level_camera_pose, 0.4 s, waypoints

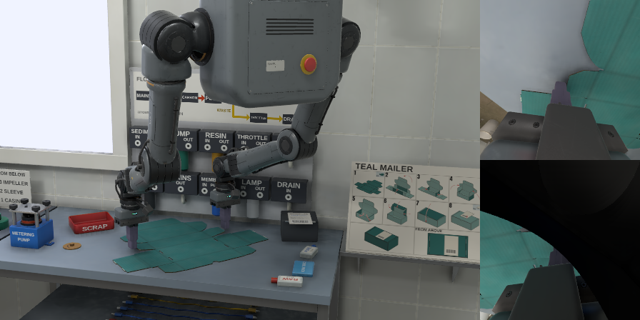R -44 704 2032, 0 100 0, 83 0 56, 0. L -333 704 1835, 0 100 0, 83 0 56, 0. Base. Camera 731, 0 23 97, 100 -1 0
R489676758500600500583500556000 L417676709500600500583500556000 B500500500

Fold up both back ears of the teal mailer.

R488680757500600500583500556000 L418680710500600500583500556000
